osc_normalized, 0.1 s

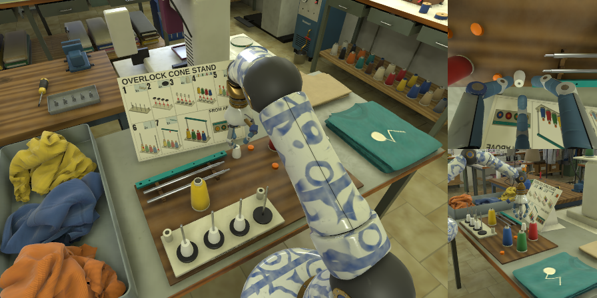R 614 -99 104, -2 0 -100, 51 86 0, 36, tips 0 -26 146, 22 13 146, -22 13 146. Base. Camera 28 261 732, 63 -33 -70, -47 -88 -1

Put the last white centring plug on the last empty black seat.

[0.022, -0.010, -0.007, 0.000, 0.000, 0.000, 0.50, 0.000, 0.000, 0.000, 0.000, 0.000, 0.000, 0.000, 0.000, 0.000, 0.000, 0.000, 0.000]
